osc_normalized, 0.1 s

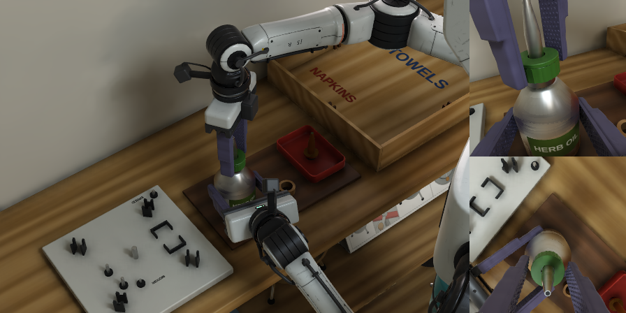R 557 -40 956, 0 0 -100, 12 -99 0, 53. L 559 -42 877, 71 -60 -37, -65 -76 0, 79. Base. Camera 48 831 2013, 35 -60 -72, -88 -47 -3

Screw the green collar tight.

[0.000, 0.000, 0.000, -0.001, 0.000, 0.336, 0.18, 0.000, 0.000, 0.000, 0.000, 0.000, 0.000, -0.08, 0.000, 0.000, 0.000]
